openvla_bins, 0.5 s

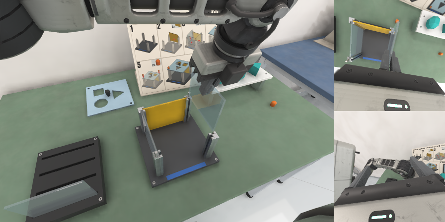R 185 -148 50, -81 -39 44, 58 -41 70, 110. L 93 -53 375, -10 43 90, 94 -25 23, 4. Base. Head -14 48. Camera 461, 0 -67 -74

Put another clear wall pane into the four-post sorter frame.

128 128 128 128 128 128 255 128 141 141 128 127 127 1 128 128 128 128 128
